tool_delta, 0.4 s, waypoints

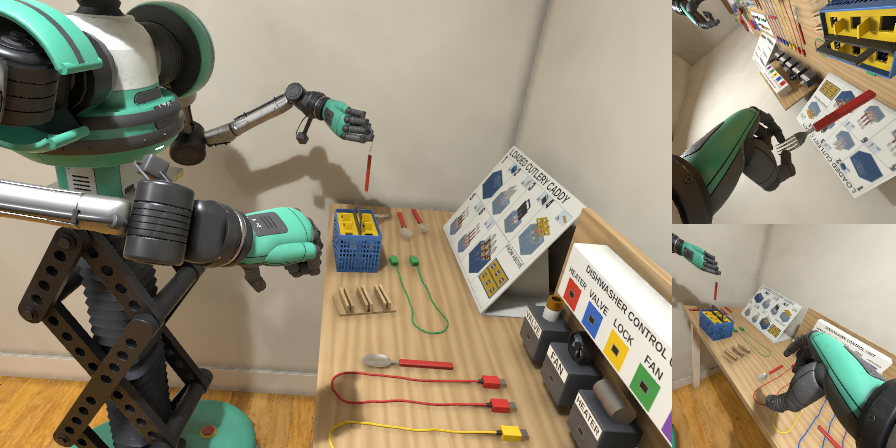R -39 313 517, 13 87 47, 81 -37 46, 46, tips 15 5 125, 15 89 126, 6 43 74, -10 40 66, -22 39 59. L 116 282 1105, 99 14 4, -3 -13 99, 6, tips 18 -32 107, 18 -60 108, 6 -45 63, -10 -43 56, -22 -42 50. Base. Camera 583, 3 43 90, 100 -7 0

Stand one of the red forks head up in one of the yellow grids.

R500500500500500500501t500500500i500500500m500500500r500500500l500500500 L515475512491493487494t500489493i502511495m500501500r500500500l501501501 B500500500
